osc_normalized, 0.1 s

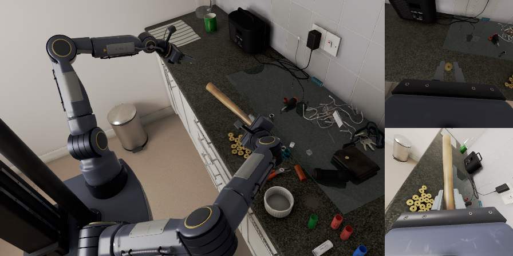R 625 21 160, 23 90 -38, 73 10 68, 24. L 572 452 207, 74 6 -67, 9 -100 0, 19. Camera 307 -559 844, 13 68 -72, 92 -35 -17

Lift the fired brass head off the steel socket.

[0.008, 0.111, -0.026, -0.029, 0.106, -0.020, 1.00, 0.000, 0.000, 0.000, 0.000, 0.000, 0.000, 1.00]
